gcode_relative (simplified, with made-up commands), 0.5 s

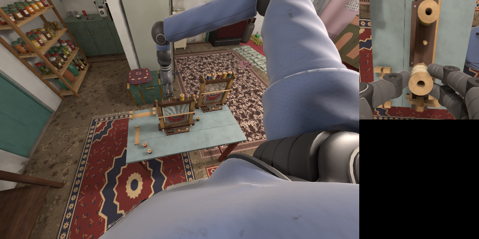R 749 -214 434, 0 0 -100, -98 21 0, 21, tips 0 -23 177, 15 21 178, -15 20 178. Base. Head -23 53. Camera 126 -35 995, 54 -23 -81, -40 -92 0

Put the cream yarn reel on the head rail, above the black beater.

G91 G1 X-1.6 Y0.5 Z-3.0 A0.0 B0.0 C0.0 S6.0
